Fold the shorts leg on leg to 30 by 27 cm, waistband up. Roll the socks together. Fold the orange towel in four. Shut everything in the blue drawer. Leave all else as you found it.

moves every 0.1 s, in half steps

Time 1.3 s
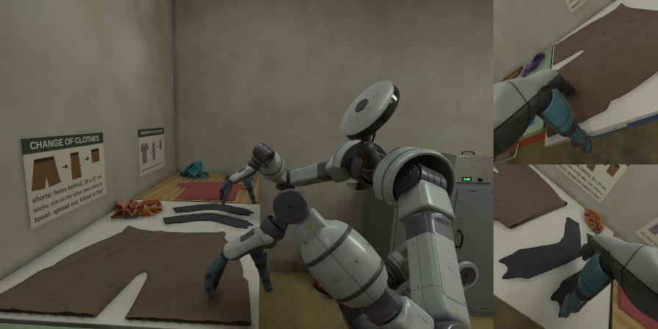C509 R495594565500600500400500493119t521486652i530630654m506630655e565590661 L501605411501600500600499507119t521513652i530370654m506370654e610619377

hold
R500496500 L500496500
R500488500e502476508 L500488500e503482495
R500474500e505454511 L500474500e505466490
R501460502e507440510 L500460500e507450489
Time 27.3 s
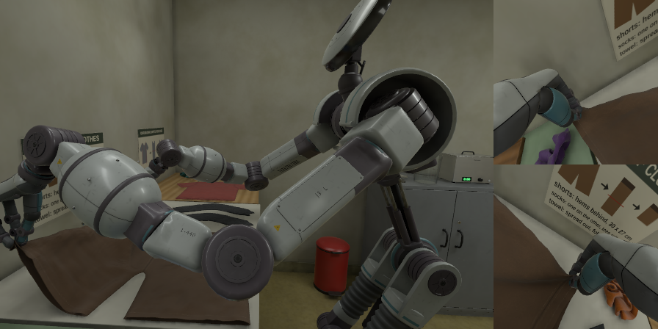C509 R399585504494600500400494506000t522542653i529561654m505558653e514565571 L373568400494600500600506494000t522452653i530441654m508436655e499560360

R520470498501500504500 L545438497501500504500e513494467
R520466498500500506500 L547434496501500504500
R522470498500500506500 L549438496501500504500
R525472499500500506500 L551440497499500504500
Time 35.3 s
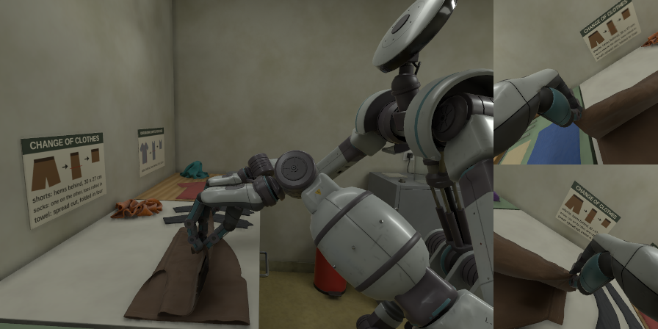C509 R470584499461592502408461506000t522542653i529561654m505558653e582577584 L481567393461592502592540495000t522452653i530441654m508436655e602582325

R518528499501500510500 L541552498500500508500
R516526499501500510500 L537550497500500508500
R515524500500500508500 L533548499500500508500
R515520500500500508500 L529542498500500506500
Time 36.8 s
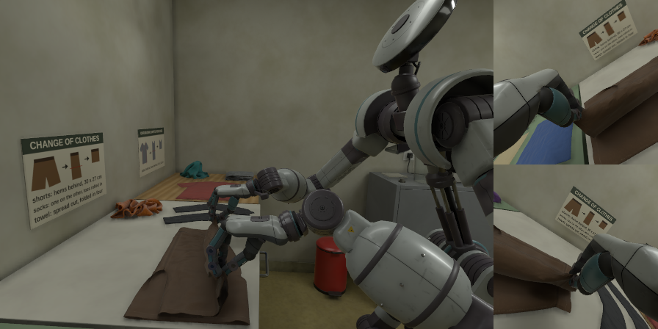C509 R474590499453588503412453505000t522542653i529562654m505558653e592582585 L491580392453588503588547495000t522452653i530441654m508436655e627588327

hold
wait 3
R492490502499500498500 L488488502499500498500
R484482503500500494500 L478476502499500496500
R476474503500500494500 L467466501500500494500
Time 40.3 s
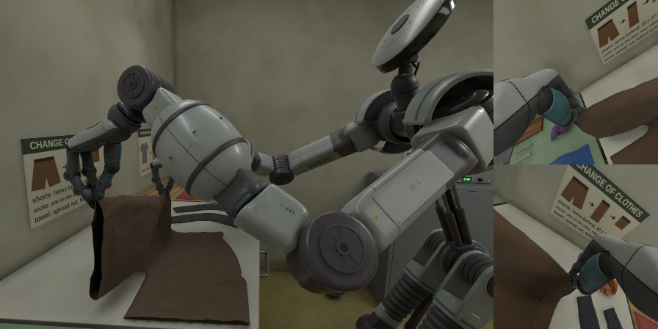C509 R425567502491600501401491506000t522542653i529561654m505558653e543555563 L420540396492600501599509493000t522452653i530441654m508436655e536551353

R502498499
hold
hold
hold
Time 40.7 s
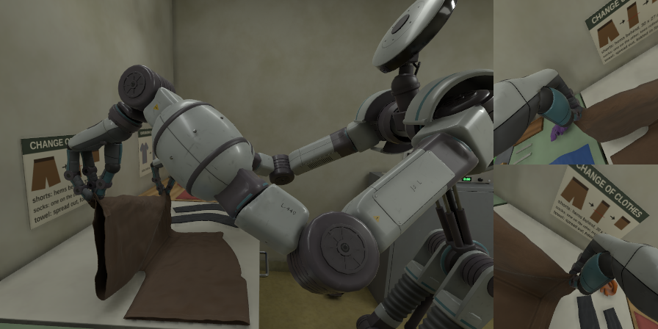C509 R425567502491600501401491506000t522542653i529561654m505558653e543555563 L420539396491600501599509493000t522452653i530441654m508436655e536551353

hold
hold
R510500499 L514506498
R520502498501500502500 L527514498501500502500
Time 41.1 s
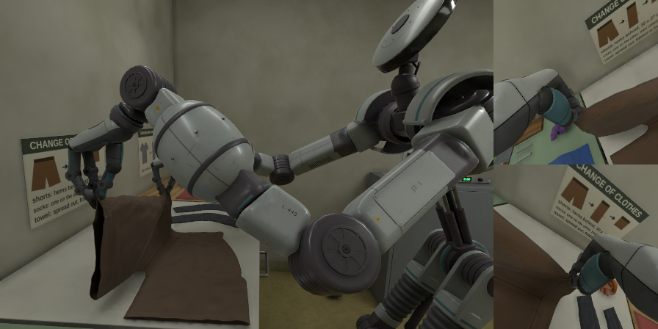C509 R426567502491600501401491506000t522542653i529561654m505558653e544556564 L422540396491600501599509493000t522452653i530441654m508436655e536551352

R527502498 L537520497499498504500
R529502500501500504500 L539520497
R531502499 L541520496501500504500
R533508499499500504500 L543526498501500504500e540526472
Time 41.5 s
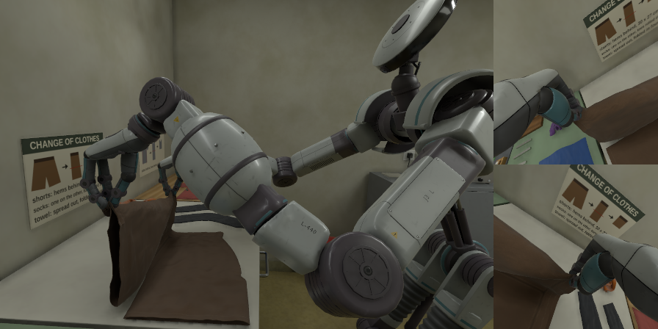C509 R432567502488599501401488506000t522542653i529561654m505558653e547559566 L429544396488599501599512494000t522452653i530441654m508436655e543557348

R530506497499500504500 L545528497501500504500
R533510499501500504500 L547528496499500504500
R533512499501500504500 L549532498500500506500
R535518498500500506500e528518523 L551534497500500508500
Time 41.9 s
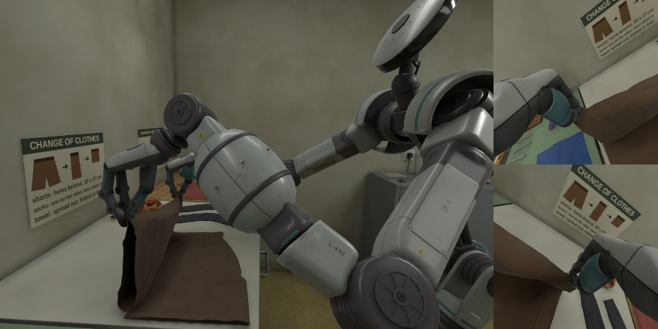C509 R439569501485599501401485506000t522542653i529561654m505558653e552562570 L439550395483599501598517494000t522452653i530441654m508436655e552563342

R532522497500500508500 L551536497500500508500
R533526499501500510500 L553538495500500508500
R533528499501500510500 L553538497501500510500
R535530498501500510500 L553544497502500512500
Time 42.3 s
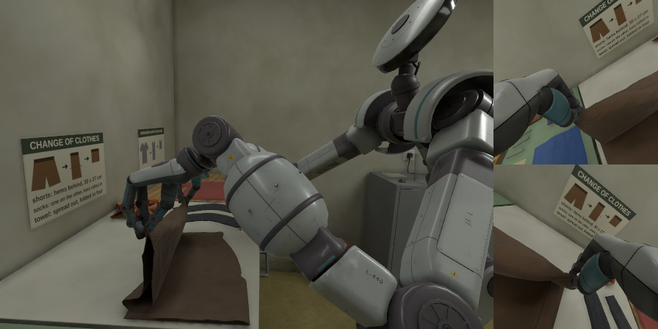C509 R445574501477597502403477506000t522542653i529561654m505558653e559567574 L449558395476597501597524494000t522452653i530441654m508436655e565571336

R535530498501500510500 L553544497502500512500
R535530498500500513500 L553546497502500512500
R535532498500500515500 L553546497500500515500
R533532499502502514500 L553546497500500515500
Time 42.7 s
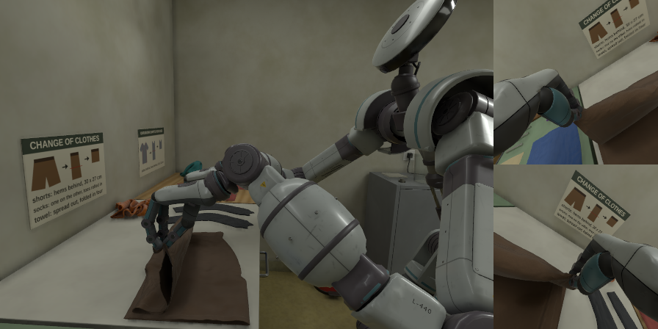C509 R451580500470595502405470506000t522542653i529561654m505558653e568572578 L458566394468595502594532495000t522452653i530441654m508436655e581578331

R533532499502500514500 L553546497500500513500
R532530497500500515500e545520518 L551546495502500512500
R533532499500500515500 L549548496502500512500
R531528499502500514500 L549546496500500513500
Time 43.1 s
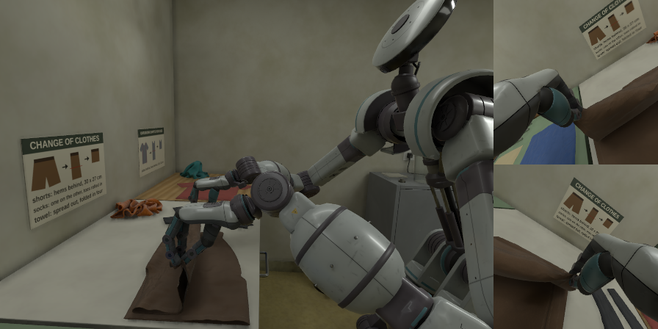C509 R458586500459591502409459506000t522542653i529562654m505558653e577577581 L469576393458591503591542495000t522452653i530441654m508436655e599584329

R531530499502500512500 L549544498500500513500
R531530499502500512500 L547542496500500513500
R529530498502500512500 L545542497502500512500
R527526498500502513500 L541542496501500510500
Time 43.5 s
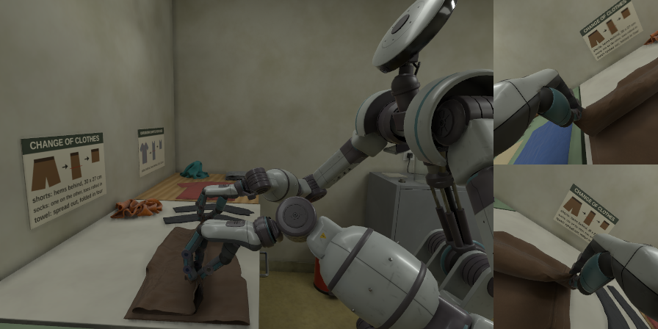C509 R464592499452587503413451505000t522542653i529562654m505558653e586582582 L478584393450587503587550495000t522452653i530441654m508436655e616588329

R525524499500502513500 L539540499501500510500
R525524499502500512500 L537536497499500511500e572512512
R523524499501500510500 L535534498499500511500
R521522500501500510500 L532532497500500508500
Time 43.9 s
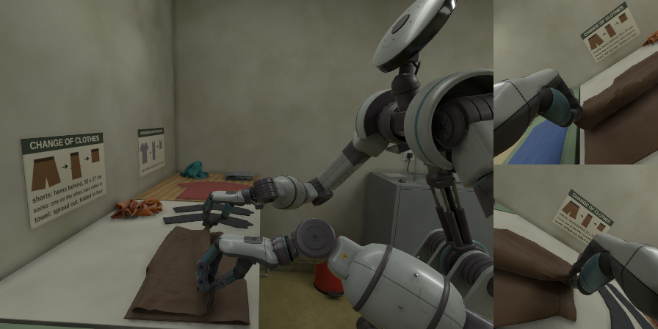C509 R468596499445583503417445506000t521542653i529562654m505558653e594585583 L485591392444583503583556495000t522452653i530441654m508436655e631591332

R520520498500500508500e526510505 L530532497500500508500
R518516499502500508500 L527528498500500506500
R510510499 L516518499499500504500
R504506501501500502500
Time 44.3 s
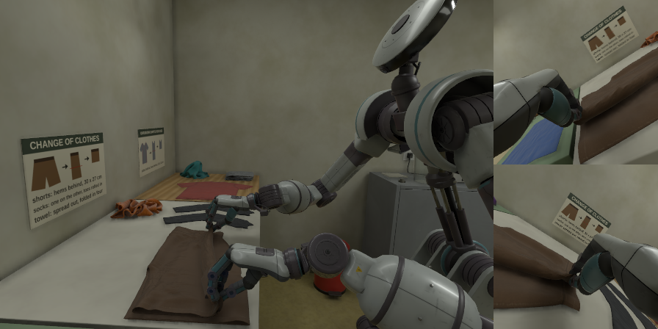C509 R471599499441581504419441505000t521542653i530562654m504558653e599587583 L490596392441581503580559495000t522452653i530441654m508436655e641593335

hold
hold
hold
R500498500
hold
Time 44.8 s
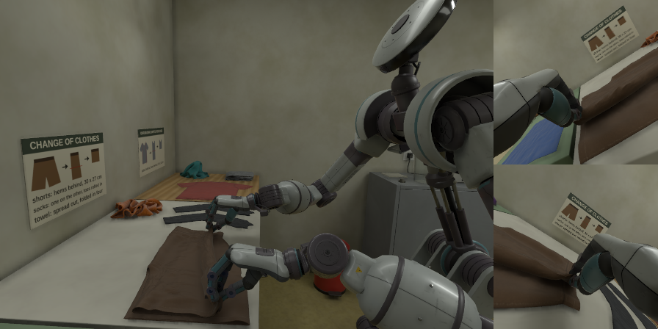C509 R471599499441581504419441505000t521542653i530562654m504558653e599587583 L490596392441581503581559495000t522452653i530441654m508436655e642593335

hold
hold
R506504500499500502500 L510506499501500502500
R513508500500500506500 L518512499501500504500
R521512500500500508500 L527520498500500508500
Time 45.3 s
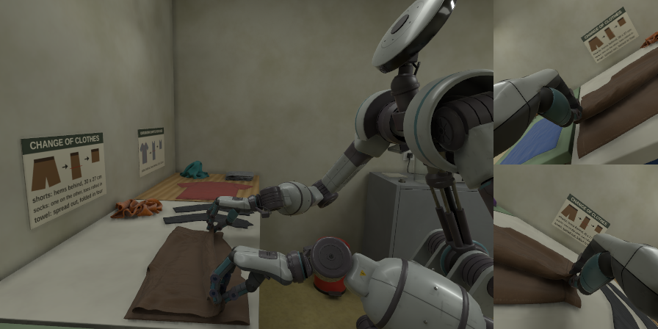C509 R472600499440580503420440505000t521543653i530562654m504558653e601588583 L491597392440580504580560495000t522452653i530441654m508436655e645594336

R523510499500500508500 L529520498500500508500
R525512499500502508500 L530524497500500508500
R523514499500502508500 L528520496500500508500
R520514498500500508500 L526522496500500508500
